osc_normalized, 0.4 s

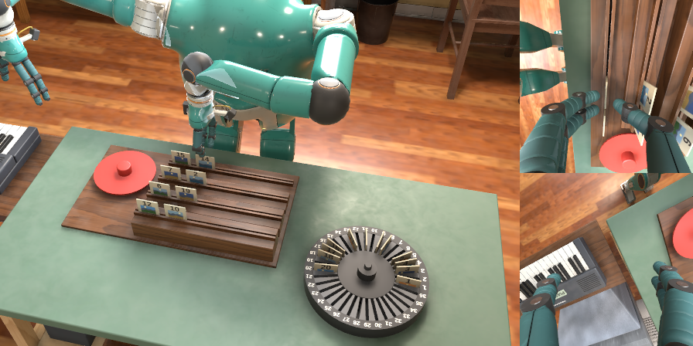R 272 -522 192, 0 0 -100, 48 88 0, 126, tips 0 -75 146, 12 74 147, -12 74 147. L 319 -59 91, 0 -1 -100, 100 -9 0, 19, tips 0 18 146, 12 -17 147, -12 -17 147. Base. Camera 1322 217 1039, -70 -9 -71, -14 99 0

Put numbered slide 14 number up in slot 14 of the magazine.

[0.000, 0.000, 0.000, 0.000, 0.000, 0.000, -1.00, 0.000, 0.000, 0.000, 0.000, 0.000, 0.000, 0.000, 0.000, 0.000, -0.009, -0.001, -0.160, 0.003, -0.016, -0.015, 0.91, 0.000, -0.052, 0.000, 0.000, 0.041, 0.000, 0.000, 0.046, 0.000, 0.000, 0.000, 0.000]
